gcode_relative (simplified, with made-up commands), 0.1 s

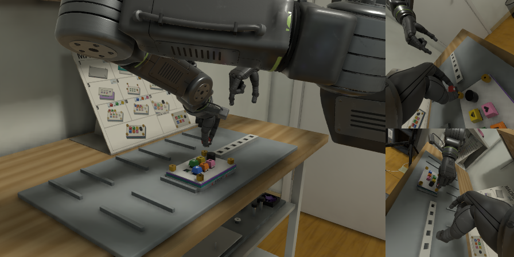R 421 -163 149, 0 0 -100, 42 91 0, 40, tips 12 3 104, 12 75 105, 5 37 62, -8 34 55, -18 32 50. L 421 -3 79, 18 -14 -97, -15 97 -17, 6, tips 13 -26 105, 13 -52 105, 6 -37 57, -8 -34 50, -18 -34 45. Base. Camera -41 673 361, 58 -76 -30, -79 -61 3

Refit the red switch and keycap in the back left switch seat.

T1 G91 G1 X0.0 Y0.0 Z0.0 A0.0 B0.0 C0.0 S40.4
T2 G91 G1 X1.2 Y-15.9 Z0.3 A-0.5 B-7.3 C0.5 S0.0
